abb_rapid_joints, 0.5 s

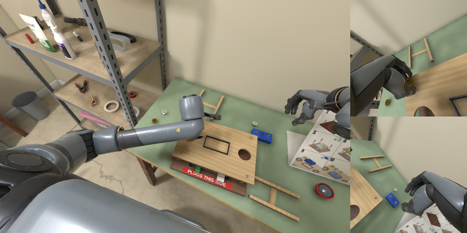R joints 46 89 -54 130 59 -55 52, 544 -239 1082, -2 -1 -100, 98 22 -2, 30, tips 17 24 123, 26 70 124, 6 70 125, -13 40 67. L joints 26 34 -53 112 6 -87 75, 535 87 930, -1 0 -100, -98 -21 1, 29, tips 17 -24 123, 26 -70 125, 6 -70 125, -13 -40 66. Torso joints 747. Base. Camera 120 23 1493, 56 20 -80, 34 -94 0
T_ROB_R: MoveAbsJ [46.3,89.4,-53.7,130.5,58.9,-54.7,52.0], vmax, fine, tool0;
T_ROB_R: g_MoveTo 29.8;
T_ROB_R: Set_thumb [16.6,23.5,123.4];
T_ROB_R: Set_index [25.6,69.7,124.4];
T_ROB_R: Set_middle [5.6,69.9,124.8];
T_ROB_R: Set_ring [-13.1,39.9,66.5];
T_ROB_L: MoveAbsJ [26.2,34.5,-53.4,112.0,6.0,-86.8,75.5], vmax, fine, tool0;
T_ROB_L: g_MoveTo 29.4;
T_ROB_L: Set_thumb [17.4,-23.7,123.5];
T_ROB_L: Set_index [25.6,-69.7,124.7];
T_ROB_L: Set_middle [5.6,-69.5,124.7];
T_ROB_L: Set_ring [-13.1,-40.2,66.4];
Set_torso [747.0];
Set_base [0.0,0.0,0.0];

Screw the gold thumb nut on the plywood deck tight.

T_ROB_R: g_MoveTo 30.1;
T_ROB_R: Set_thumb [17.0,23.6,123.5];
T_ROB_R: Set_index [25.9,68.9,124.4];
T_ROB_R: Set_middle [5.6,69.8,124.8];
T_ROB_R: Set_ring [-13.2,40.0,66.4];
T_ROB_L: MoveAbsJ [26.4,34.3,-53.7,111.8,5.5,-87.2,75.6], vmax, fine, tool0;
T_ROB_L: g_MoveTo 19.7;
T_ROB_L: Set_thumb [16.4,-28.7,123.5];
T_ROB_L: Set_index [25.6,-64.7,124.8];
T_ROB_L: Set_middle [5.6,-64.5,124.7];
T_ROB_L: Set_ring [-13.3,-39.9,65.8];
Set_base [0.1,0.0,0.0];
